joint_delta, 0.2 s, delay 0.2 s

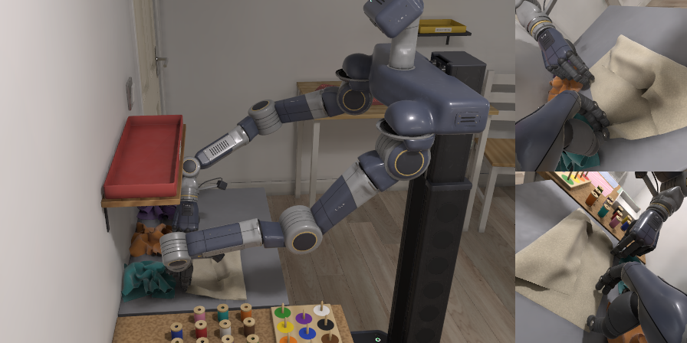R joints 20 69 -99 42 123 -54 -85, 586 -67 22, 6 3 -100, 3 100 3, 42, tips 15 18 125, 24 76 125, 6 76 125, -9 40 66, -21 39 59. L joints -1 52 11 30 31 -85 -101, 599 105 14, 5 -4 -100, 3 100 -4, 0, tips 16 -45 121, 23 -58 124, 6 -53 122, -10 -40 59, -21 -40 53. Torso joints 580. Base. Camera 508 1289 942, -8 -89 -44, -100 9 0

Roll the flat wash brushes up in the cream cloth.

R508495503503500499493508t500496500i500503500m500503500r500500500l500500500 L497500500497500504501500t501488496i499508497m499504499r499498498l500499499 B500500500
